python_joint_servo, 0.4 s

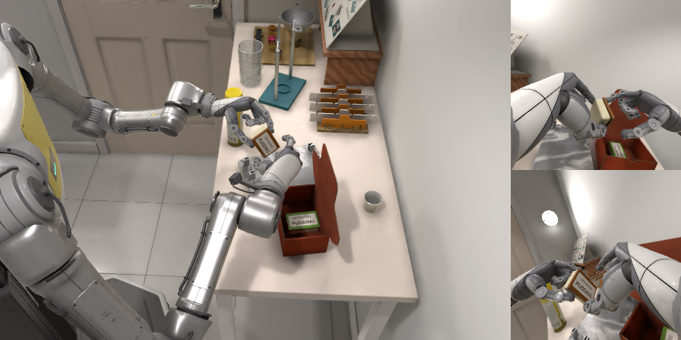R joints 17 35 -27 120 49 -29 48, 611 -69 209, 12 90 -43, 91 8 41, 47, tips 11 7 134, 16 95 135, 7 47 80, -11 43 71. L joints 18 21 -36 119 7 -36 74, 609 -11 209, 28 -84 -46, -91 -8 -41, 29, tips 13 -18 134, 16 -77 135, 7 -49 68, -11 -47 60. Torso joints 800. Base. Camera 262 -780 1011, 27 61 -74, 92 -39 0
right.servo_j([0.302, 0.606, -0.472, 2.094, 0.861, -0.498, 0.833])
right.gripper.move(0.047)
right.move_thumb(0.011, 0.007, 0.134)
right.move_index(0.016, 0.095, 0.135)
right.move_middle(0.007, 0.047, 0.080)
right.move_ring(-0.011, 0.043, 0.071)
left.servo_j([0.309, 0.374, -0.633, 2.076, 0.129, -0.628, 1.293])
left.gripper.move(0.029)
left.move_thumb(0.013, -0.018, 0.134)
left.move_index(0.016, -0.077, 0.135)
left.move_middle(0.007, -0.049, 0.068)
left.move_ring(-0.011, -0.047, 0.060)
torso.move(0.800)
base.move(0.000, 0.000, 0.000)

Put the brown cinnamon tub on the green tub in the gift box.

right.servo_j([0.333, 0.538, -0.516, 2.041, 0.819, -0.510, 0.821])
right.move_thumb(0.011, 0.008, 0.133)
right.move_index(0.016, 0.094, 0.135)
right.move_middle(0.006, 0.047, 0.080)
left.servo_j([0.308, 0.374, -0.633, 2.077, 0.128, -0.628, 1.293])
left.gripper.move(0.014)
left.move_thumb(0.013, -0.033, 0.131)
left.move_index(0.018, -0.063, 0.132)
left.move_middle(0.007, -0.048, 0.067)
